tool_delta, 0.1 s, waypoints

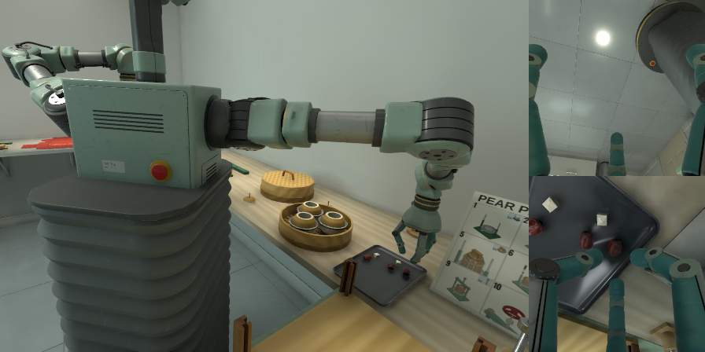R 450 417 633, -1 100 0, 66 0 -75, 34, tips 0 -25 146, 21 12 147, -22 12 147. L -495 139 991, 0 100 0, 99 0 -14, 142, tips 0 82 147, 71 -41 147, -71 -41 147. Base. Camera 490, 2 30 95, 100 -5 0

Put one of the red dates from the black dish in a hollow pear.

R500502506500500500500t500500500i500500500m500500500 L500499500 B500500500
